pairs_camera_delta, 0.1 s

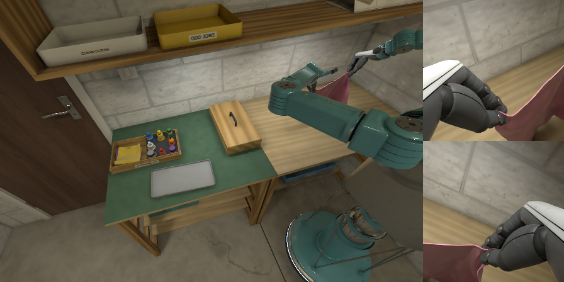R 703 -344 970, -22 67 71, -9 -74 67, 0, tips 15 42 125, 22 50 126, 4 46 124. L 521 -265 981, 56 51 65, 11 73 -67, 0, tips 13 -40 125, 22 -49 125, 5 -49 126. Base. Camera 1609, -6 -66 -75

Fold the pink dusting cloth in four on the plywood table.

R: position x=+6 y=-6 z=+13 rotation rx=-0.7 ry=-5.0 rz=+0.1 thumb thumb_x=+3 thumb_y=+25 thumb_z=-11 index index_x=-3 index_y=-17 index_z=-8 middle middle_x=+1 middle_y=-5 middle_z=-3 | L: position x=+0 y=-17 z=+0 rotation rx=-1.1 ry=-7.2 rz=+2.8 thumb thumb_x=+5 thumb_y=-26 thumb_z=-12 index index_x=-2 index_y=+16 index_z=-8 middle middle_x=+0 middle_y=+10 middle_z=-5 | base forward=+0 left=+0 turn_left=+0.0
